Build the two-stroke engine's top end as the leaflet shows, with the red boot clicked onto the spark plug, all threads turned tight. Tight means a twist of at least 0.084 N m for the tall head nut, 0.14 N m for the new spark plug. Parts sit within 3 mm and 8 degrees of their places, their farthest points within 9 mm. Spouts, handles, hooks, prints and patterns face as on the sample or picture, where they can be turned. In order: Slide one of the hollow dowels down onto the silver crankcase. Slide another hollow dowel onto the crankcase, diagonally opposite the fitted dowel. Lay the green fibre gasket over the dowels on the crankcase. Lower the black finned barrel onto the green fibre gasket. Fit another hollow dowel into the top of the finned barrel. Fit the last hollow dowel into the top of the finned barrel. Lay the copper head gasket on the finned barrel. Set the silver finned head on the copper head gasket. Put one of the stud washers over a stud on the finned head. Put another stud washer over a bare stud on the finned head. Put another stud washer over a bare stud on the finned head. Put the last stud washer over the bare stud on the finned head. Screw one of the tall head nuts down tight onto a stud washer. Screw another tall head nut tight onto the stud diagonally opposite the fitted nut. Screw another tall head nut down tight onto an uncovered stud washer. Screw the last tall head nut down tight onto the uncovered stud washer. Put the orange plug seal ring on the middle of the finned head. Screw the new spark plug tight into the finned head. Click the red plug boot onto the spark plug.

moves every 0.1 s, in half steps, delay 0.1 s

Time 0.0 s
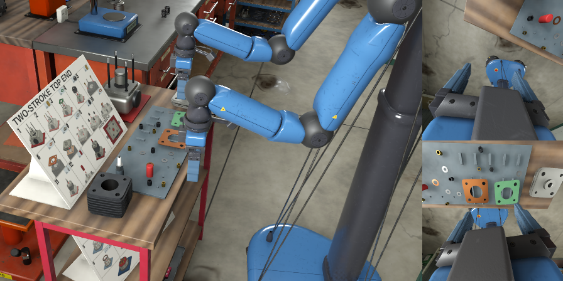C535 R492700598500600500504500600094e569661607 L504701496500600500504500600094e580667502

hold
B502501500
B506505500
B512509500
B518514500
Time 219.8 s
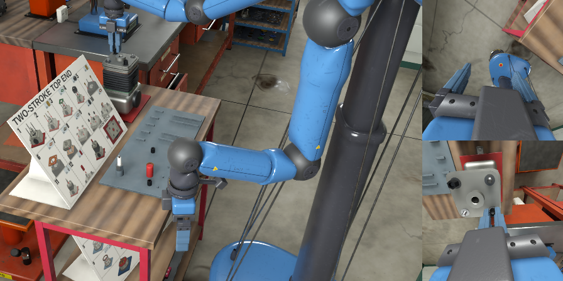C535 R429692645500600500403500525012e502635614 L498711447500600500487500599094e568674478

R500498500500618500500
R500498500500618500500
R500498500500618500500
R500498500500616500500
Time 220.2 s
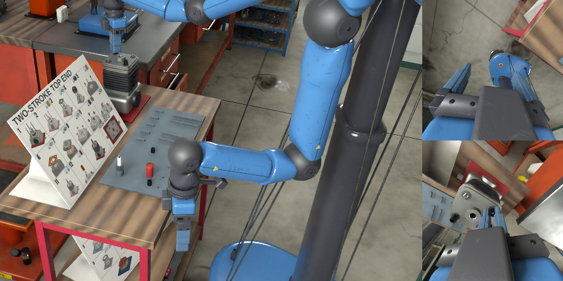C535 R429692645500600500459500591012e502635614 L498711447500600500487500599094e568674478

R500498500500618500500
R500498500500618500500
R500498500500616500500
R500498502500618500500
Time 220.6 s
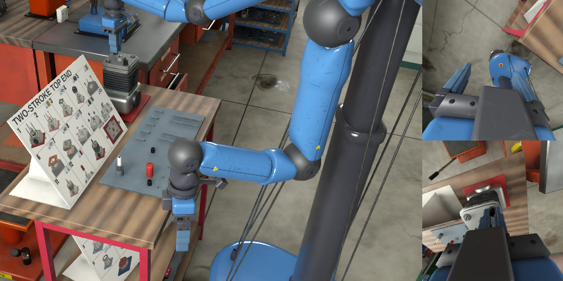C535 R429692645500600500545500589012e502635614 L498711447500600500487500599094e568674478

R500498502500618500500
R500498502500618500500
R500498502500614500500
R500498502500598500500
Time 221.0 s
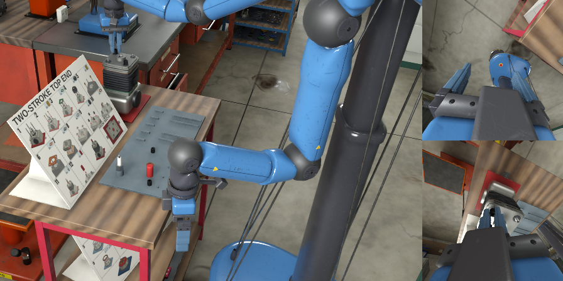C535 R429692645500600500598500521012e502635614 L498711447500600500487500599094e568674478

R500498502500582500500
R500498502500566500500
R502498502502552500500
R502498502502540500500
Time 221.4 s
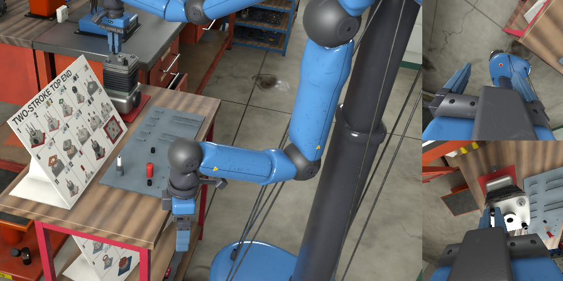C535 R429692645500600500591500459012e502635614 L498711447500600500487500599094e568674478

R502498500500530500500
R500498500500518500500
hold
hold
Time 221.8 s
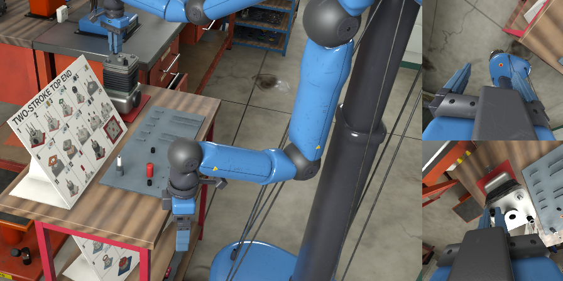C535 R429692645500600500580500440013e502635614 L498711447500600500487500599094e568674478

R500498500500502500510
R500498500500500500508
hold
hold
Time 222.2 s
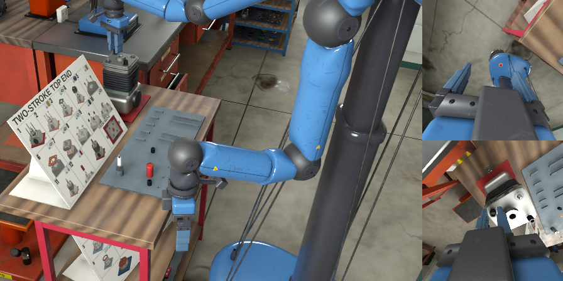C535 R429691645500600500580500440023e502635614 L498711447500600500487500599094e568674478

hold
hold
hold
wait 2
R502482500500498500500
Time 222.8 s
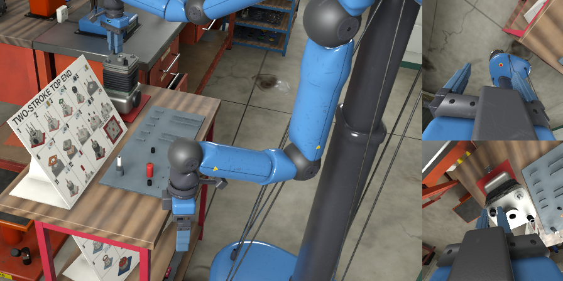C535 R429692645500600500580500440021e502635614 L498711447500600500487500599094e568674478

R503468494500490500500
R517470468500466500500
R533482436500442500500
R543492415500430502500
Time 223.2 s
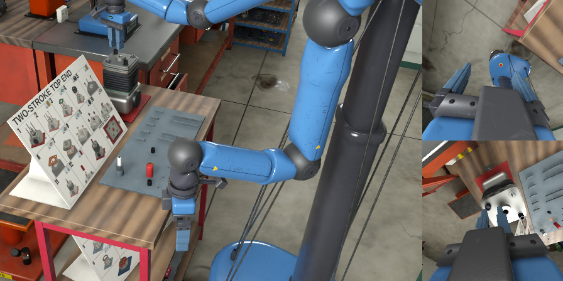C535 R431686641500600500589500455021e504638612 L498711447500600500487500599094e568674478

R546498407502426504500
R548502402505426512500
R546504403508426517500
R546514405509424513500
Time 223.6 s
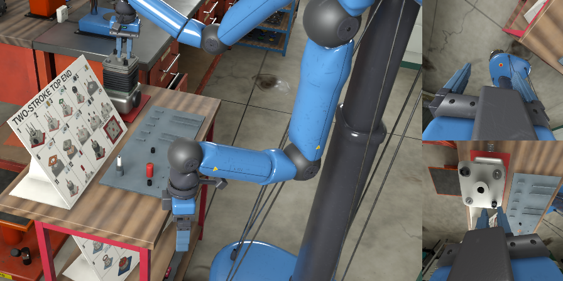C535 R441686620492600502599507508021e515653601 L498711447500600500487500599094e568674478

R546526407509422505500
R545542413506422495500
R544556419503424488500
R544566423502426482500
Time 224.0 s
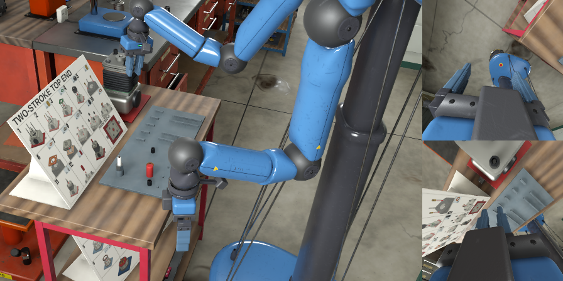C535 R451693601489599502578507562021e529664591 L498711447500600500487500599094e568674478

R542570425500426480500
R541568427501426486500
R541568427500428496500
R539568428500428500500
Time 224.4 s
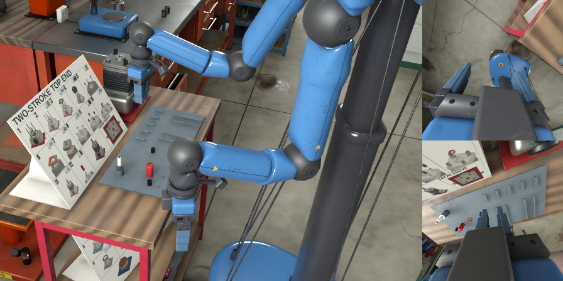C535 R460708584500600501532500595021e536668585 L498711447500600500487500599094e568674478

R539566428500428500500
R535562432498432500500
R532558440498438500500
R523544455500454500500
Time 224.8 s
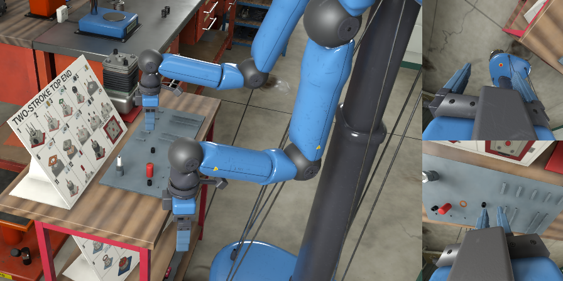C535 R468722569500600500480500598021e546671581 L498711447500600500487500599094e568674478

R515526470500470500500
R509512487500486500500
R502504496498496500500
hold
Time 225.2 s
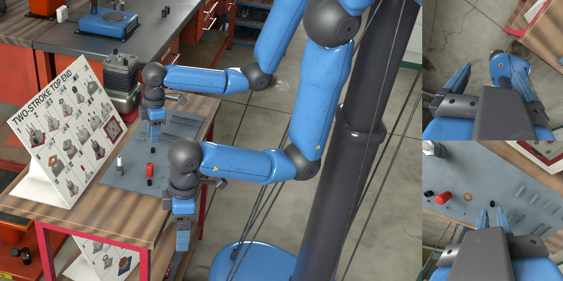C535 R471728563500600500461500592021e549672580 L498711447500600500487500599094e568674478

hold
hold
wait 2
R500510500
R500524500
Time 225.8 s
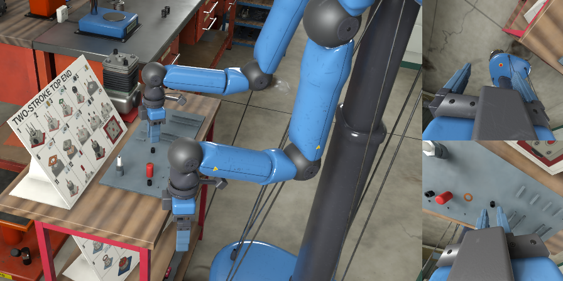C535 R471728563500600500461500592021e549672580 L498711447500600500487500599094e568674478

R500538500
R500544500
R500536500
R500522500
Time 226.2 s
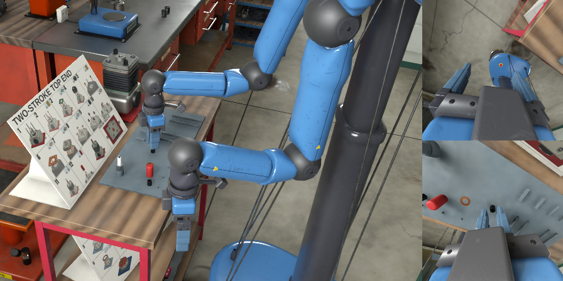C535 R471735563500600500461500592021e549672580 L498711447500600500487500599094e568674478

R500510500
hold
R502500502
R502500502500500500479
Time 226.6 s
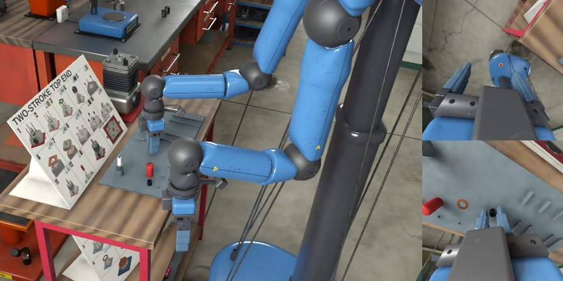C535 R471738563500600500461500592021e549671580 L498711447500600500487500599094e568674478

R500500500
hold
hold
hold
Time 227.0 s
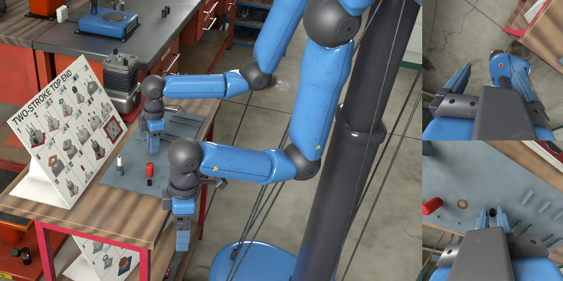C535 R471739563500600500461500592019e549671580 L498711447500600500487500599094e568674478

hold
hold
hold
R498484504500496500500
R493468511500490500500
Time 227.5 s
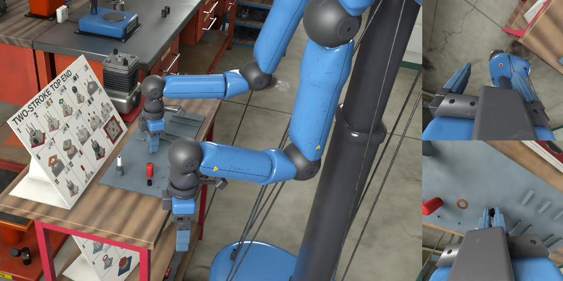C535 R471738564500600500461500592012e549671580 L498711447500600500487500599094e568674478

R479456530500470500500
R463448552502448500500
R453440565502436500500
R451438570500432500500
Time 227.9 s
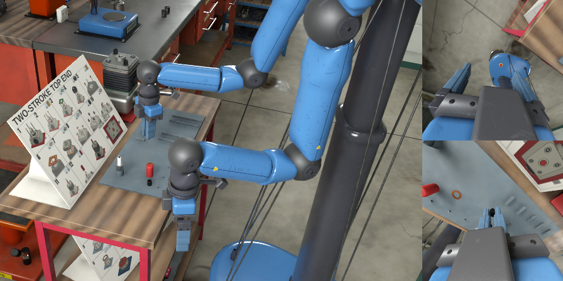C535 R465728572500600500436500577012e546671581 L498711447500600500487500599094e568674478

R449438572500432500500
R449436572502430500500
R451436572502430500500
R451436570500430500500
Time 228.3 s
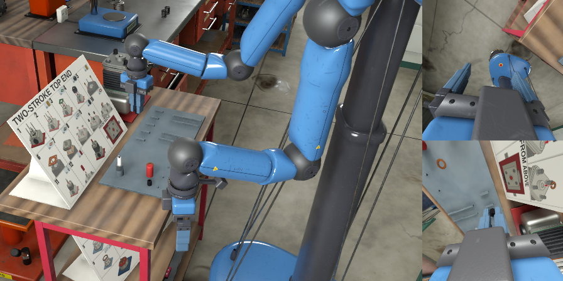C535 R454714588500600500406500535012e535667585 L498711447500600500487500599094e568674478

R451436570500430500500
R451438572500430500500
R451438572500430500500
R451436570502430502500
